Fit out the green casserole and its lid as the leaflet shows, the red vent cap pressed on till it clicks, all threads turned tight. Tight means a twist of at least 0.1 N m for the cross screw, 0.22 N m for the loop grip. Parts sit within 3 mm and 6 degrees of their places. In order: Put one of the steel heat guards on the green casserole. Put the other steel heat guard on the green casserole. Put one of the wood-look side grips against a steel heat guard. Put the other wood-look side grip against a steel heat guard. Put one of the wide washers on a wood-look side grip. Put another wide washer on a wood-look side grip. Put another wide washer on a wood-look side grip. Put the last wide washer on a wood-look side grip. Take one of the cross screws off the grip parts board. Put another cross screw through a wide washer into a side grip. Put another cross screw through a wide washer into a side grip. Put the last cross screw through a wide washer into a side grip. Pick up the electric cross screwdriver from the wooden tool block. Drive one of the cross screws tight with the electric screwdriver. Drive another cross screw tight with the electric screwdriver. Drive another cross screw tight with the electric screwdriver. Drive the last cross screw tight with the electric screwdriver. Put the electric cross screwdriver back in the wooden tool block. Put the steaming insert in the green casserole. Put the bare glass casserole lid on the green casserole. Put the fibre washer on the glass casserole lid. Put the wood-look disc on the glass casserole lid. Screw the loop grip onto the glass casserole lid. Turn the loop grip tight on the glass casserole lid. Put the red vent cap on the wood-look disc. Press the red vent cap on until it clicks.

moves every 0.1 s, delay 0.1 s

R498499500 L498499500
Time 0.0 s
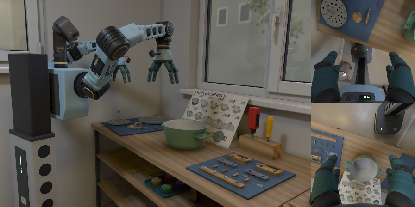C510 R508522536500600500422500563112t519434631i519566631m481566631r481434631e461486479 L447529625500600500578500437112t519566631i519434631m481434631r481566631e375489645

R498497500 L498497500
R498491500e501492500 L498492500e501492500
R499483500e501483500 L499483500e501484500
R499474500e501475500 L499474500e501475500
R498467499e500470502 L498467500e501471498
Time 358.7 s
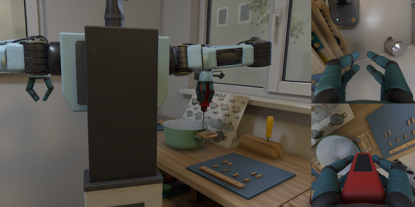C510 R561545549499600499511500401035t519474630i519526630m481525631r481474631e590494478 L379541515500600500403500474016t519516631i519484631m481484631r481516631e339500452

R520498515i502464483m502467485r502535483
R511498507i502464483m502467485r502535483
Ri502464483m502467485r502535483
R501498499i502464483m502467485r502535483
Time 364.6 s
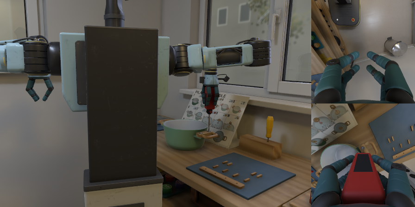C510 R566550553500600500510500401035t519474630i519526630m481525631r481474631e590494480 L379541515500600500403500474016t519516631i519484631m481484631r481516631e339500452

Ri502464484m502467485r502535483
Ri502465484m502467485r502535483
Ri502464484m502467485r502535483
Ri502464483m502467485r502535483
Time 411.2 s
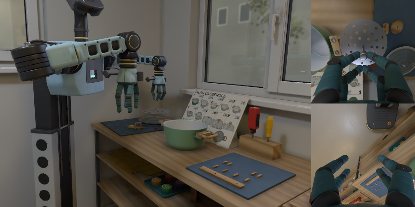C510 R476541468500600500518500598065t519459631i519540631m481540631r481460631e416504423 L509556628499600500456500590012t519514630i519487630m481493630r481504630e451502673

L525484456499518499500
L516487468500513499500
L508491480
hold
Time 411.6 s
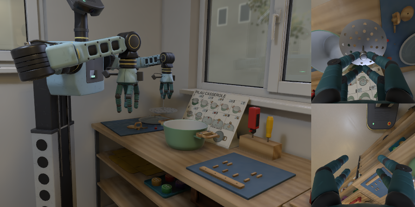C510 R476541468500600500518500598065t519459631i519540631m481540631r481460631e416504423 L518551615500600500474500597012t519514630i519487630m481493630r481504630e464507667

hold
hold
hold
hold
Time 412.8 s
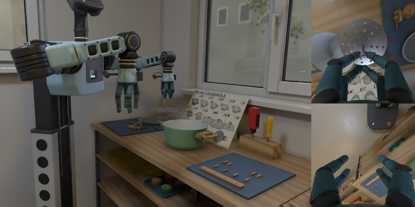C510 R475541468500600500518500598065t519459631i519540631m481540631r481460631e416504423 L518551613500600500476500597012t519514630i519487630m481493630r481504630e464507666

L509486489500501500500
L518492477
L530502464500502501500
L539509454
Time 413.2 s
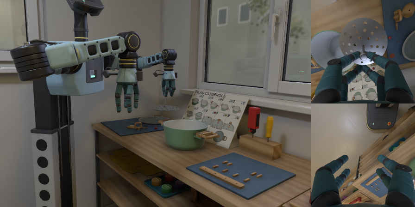C510 R475541468500600500518500598065t519459631i519540631m481540631r481460631e416504423 L522548609500600500476500597012t519514630i519487630m481493630r481504630e471509661

L545513448499502500500
L546515445500502499500
L544514447500502499500
L539513451500502499500
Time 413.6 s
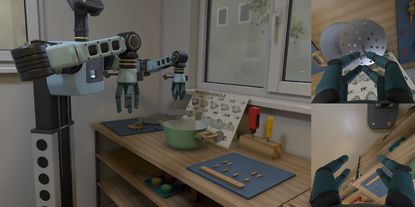C510 R476541468500600500518500598065t519459631i519540631m481540631r481460631e416504423 L536552593498600500478500598012t519514630i519487630m481493630r481504630e486514644

L532511460
L524509470
L514505482
L506501492
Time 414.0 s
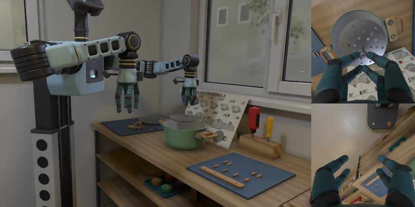C510 R476541468500600500518500598065t519459631i519540631m481540631r481460631e416503423 L546556580498600500480499598012t519514630i519487630m481493630r481504630e492514631

hold
hold
hold
hold
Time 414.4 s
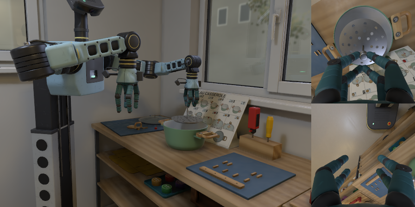C510 R475541468500600500518500598065t519459631i519540631m481540631r481460631e416503423 L547557579499600500480500598012t519514630i519487630m481493630r481504630e493514631

hold
hold
hold
hold
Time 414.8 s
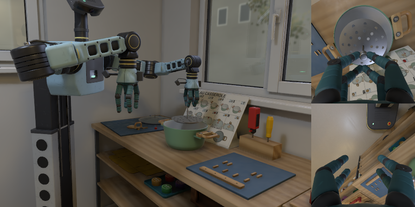C510 R475541468500600500518500598065t519459631i519540631m481540631r481460631e416503423 L548557579499600500480500598012t519514630i519487630m481493630r481504630e493514631

hold
L497506500
L494515500
L491526500
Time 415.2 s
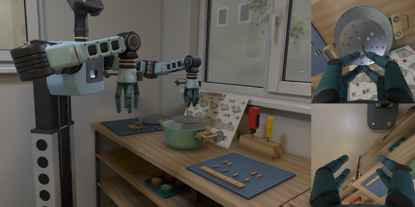C510 R475541468500600500518500598065t519459631i519540631m481540631r481460631e416503423 L547558579499600500480500598012t519514630i519487630m481493630r481504630e492515631

L490533500
L492539500
L495541501
L497542501
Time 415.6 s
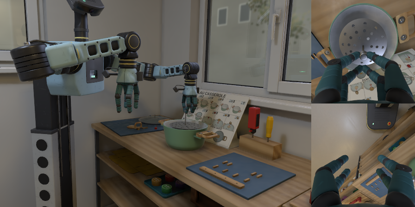C510 R475541468500600500518500598065t519459631i519540631m481540631r481460631e416503423 L545569579499600500480500598012t519514630i519487630m481493630r481504630e490520632

L498541501
L498537500
L498531500
L498523500
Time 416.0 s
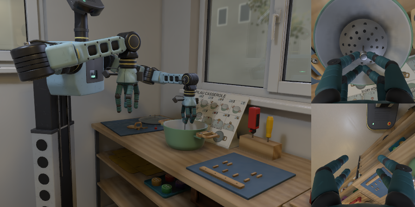C510 R475541468500600500518500598065t519459631i519540631m481540631r481460631e416503423 L545582579499600500480500598012t519514630i519487630m481493630r481504630e489525631

L499516501
L499509501
L499504501
hold
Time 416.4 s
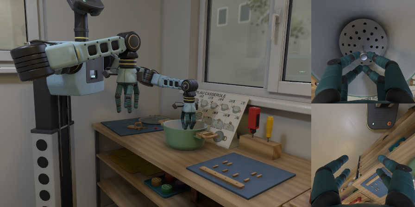C510 R475541468500600500518500598065t519459631i519540631m481540631r481460631e416503423 L545588579499600500480500598012t519514630i519487630m481493630r481504630e489526631

hold
hold
hold
L499499501
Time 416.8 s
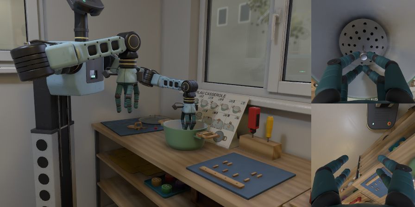C510 R475541468500600500518500598065t519459631i519540631m481540631r481460631e416503423 L545588579499600500480500598012t519514630i519487630m481493630r481504630e489526631

L499501501
L499503500
L499503500
L498502500
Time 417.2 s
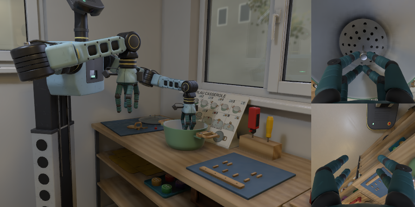C510 R475541468500600500518500598065t519459631i519540631m481540631r481460631e416503423 L545589579499600500480500598012t519514630i519487630m481493630r481504630e489527630

L498502501
L499498501
L499498501
hold
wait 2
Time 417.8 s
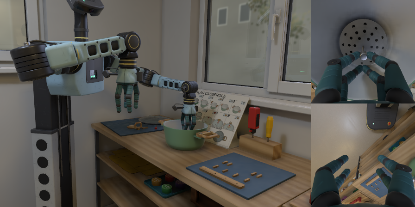C510 R475541468500600500518500598065t519459631i519540631m481540631r481460631e416504423 L545590579499600500480500598012t519515631i519487630m481493630r481504631e489527630

hold
L499499500t500491497i500516493m500515493r500485492
Lt500498499i500504498m500504498r500496498
Lt500502500i500498500m500498500r500502500
L499499501500501500500t500503500i500496500m500496500r500504500
Lt500506500i500493500m500491500r500509500
Lt500513500i500487500m500485500r500519500
Lt500509500i500491500m500486500
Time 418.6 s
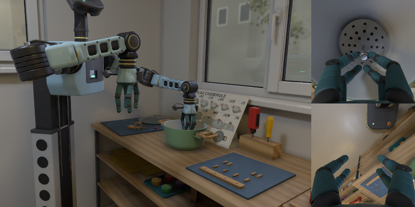C510 R475541468500600500518500598065t519459631i519540631m481540631r481460631e416503423 L545589579499600500480500598026t519522631i519480630m481485631r481512631e489527630

Lt500504500
Li500499500m500495500
L499500500
Lm500498500
Lr500501500
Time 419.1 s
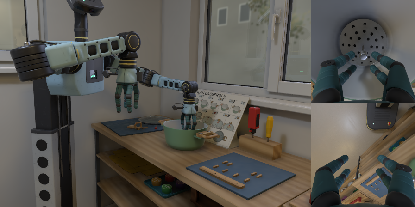C510 R475541468500600500518500598065t519459631i519540631m481540631r481460631e416504423 L545590578499600500480500598035t519526631i519475630m481475631r481525631e489527630

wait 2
L499491501
L499481501
L499467501
L499456501
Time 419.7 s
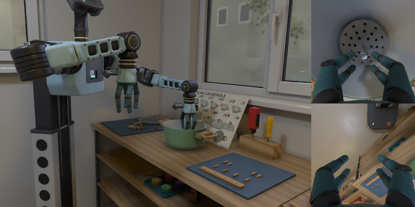C510 R475541468500600500518500598065t519459631i519540631m481540631r481460631e416504423 L545587579499600500480500598035t519526631i519475630m481474631r481525631e489525631

L499449500
L499446500
L499451500500500500500
L499459501
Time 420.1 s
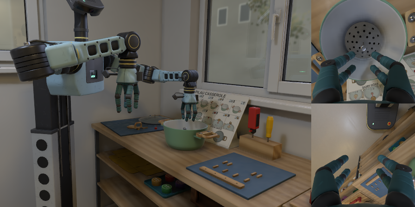C510 R475541468500600500518500598065t519459631i519540631m481540631r481460631e416504423 L545571578500600500480500598035t519526631i519475630m481474631r481525631e490520633

L499473501
hold
hold
hold
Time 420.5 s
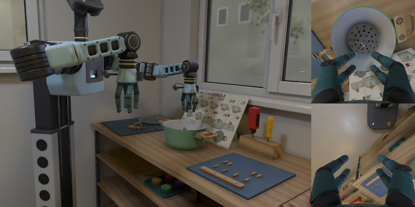C510 R475541468500600500518500598065t519459631i519540631m481540631r481460631e416504423 L545562579500600500480500598035t519526631i519475630m481474631r481525631e491517633

L499499500
hold
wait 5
L495502513500499500500t500496500i500504500m500504500r500495500
L490505528500498500500
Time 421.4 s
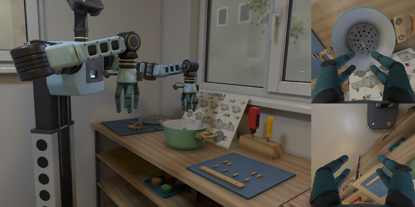C510 R475541468500600500518500598065t519459631i519540631m481540631r481460631e416503423 L545562578500600500480500598035t519526631i519475630m481474631r481525631e491517633

L484509549500496500500t500496500
L478512565500495500500t500496500i500504500m500504500r500496500
L474515577500494500500m500504500
L472516581500494500500r500496499
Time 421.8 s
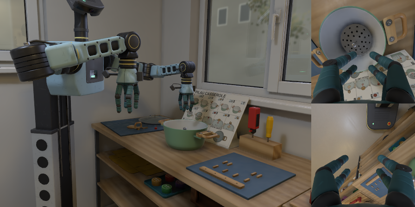C510 R475541468500600500518500598065t519459631i519540631m481540631r481460631e416503423 L540565593500600500476500597025t519520631i519479630m481479631r481520631e482518648

L472516583500494500500t500493498i500511497m500511497r500488496
L472516583500494501500t500498499i500503499m500503499r500496499
L472515583500494501500t500492498i500511497m500511497r500489497
L472515583500494501500t500503502i500496502m500496502r500506502
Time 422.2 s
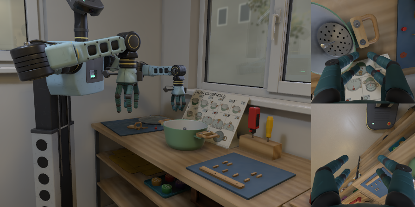C510 R475541468500600500518500598065t519459631i519540631m481540631r481460631e416504423 L532571620501600499470501595014t519516630i519486629m481486629r481513629e466513664

L472515583501493500500
L472515583501493500500
L472515583501493500500t500502500
L472516583501494500500
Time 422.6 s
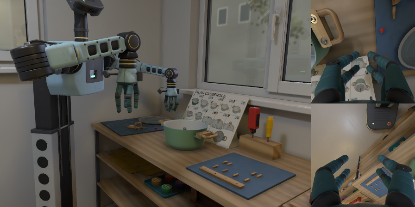C510 R475541468500600500518500598065t519459631i519540631m481540631r481460631e416504423 L524576647500600499463501593020t519518631i519483631m481483631r481518631e451504673

L472516583501494500500
L472515583500494500500
L471515583500494500500
L472515583501494500500
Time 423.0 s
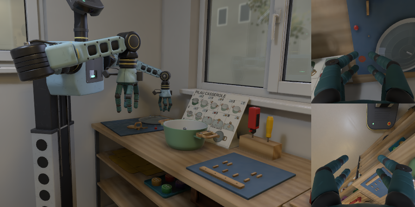C510 R475541468500600500518500598065t519459631i519540631m481540631r481460631e416504423 L516581673500600499457501590020t519518631i519482631m481482631r481518631e443498675

L472515582501493500500
L473515578501494500500
L477513566501495499500
L482511551502496499500
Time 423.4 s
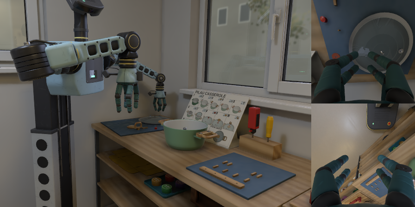C510 R475541468500600500518500598065t519459631i519540631m481540631r481460631e416504423 L507587700500600499451501587021t519518631i519482631m481482631r481518631e443499675

L489507531
L494504514
hold
hold
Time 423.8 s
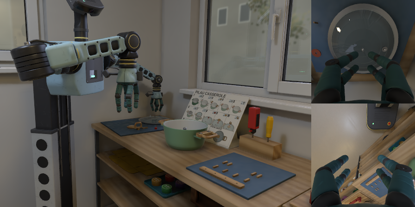C510 R475541468500600500518500598065t519459631i519540631m481540631r481460631e416504423 L504589710501600500448501586021t519518631i519482631m481482631r481518631e445500674

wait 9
L499499499
hold
L500501499
L502507499
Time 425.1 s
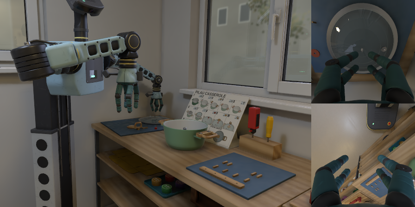C510 R475541468500600500518500598065t519459631i519540631m481540631r481460631e416504423 L504589710501600500448500586021t519518631i519482631m481482631r481518631e445500675

L503515498
L502521498
L501523498
L500520499500500500500
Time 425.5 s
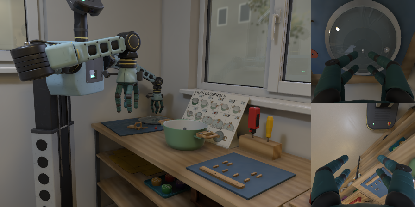C510 R475541468500600500518500598065t519459631i519540631m481540631r481460631e416504423 L505594710500600500448500586021t519518631i519482631m481482631r481518631e447504674

L500514500
L499508499
hold
hold
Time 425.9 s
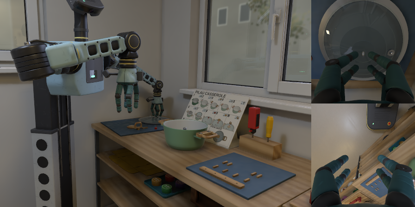C510 R475541468500600500518500598065t519459631i519540631m481540631r481460631e416504423 L505599710500600500448500586021t519518631i519482631m481482631r481518631e449507673

Lt500496500i500505500m500505500r500496500
hold
Lt500496500m500505500r500496500
Lt500496500i500505500m500505500r500496500
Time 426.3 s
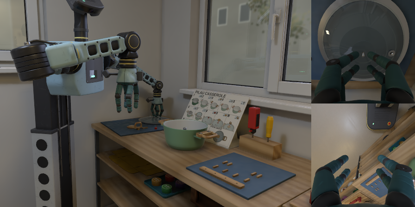C510 R475541468500600500518500598065t519459631i519540631m481540631r481460631e416504423 L505599710500600500448500586014t519515631i519485631m481485631r481516631e449507673

Lt500496500i500505500m500505500r500496500
Lt500496500i500505500m500505500r500496500
Lt500496500i500505500m500505500r500496500
Lt500496500i500505500m500505500r500496500
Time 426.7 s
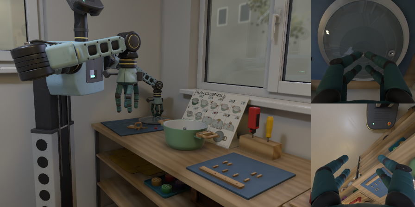C510 R475541468500600500518500598065t519459631i519540631m481540631r481460631e416504423 L505599710500600500448500586005t519511631i519490631m481491631r481512631e449507673

Lt500498500i500501500m500505500r500496500
Lt500501500r500496501
Li500500499r500496500
Lt500497499i500506498m500504498r500497499
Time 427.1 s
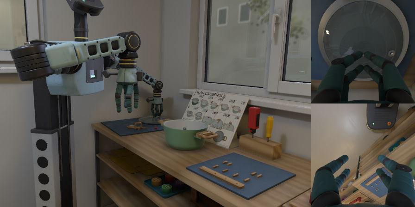C510 R475541468500600500518500598065t519459631i519540631m481540631r481460631e416504423 L505599710500600500448500586004t519510631i519491632m481494632r481508632e449507673

Lt500490496i500514494m500513493r500489494
L499499500t500485493i500522489m500521488r500481489
Lt500485492i500523487m500522486r500479487
Lt500486493m500522487r500480488
Lm500521487
hold
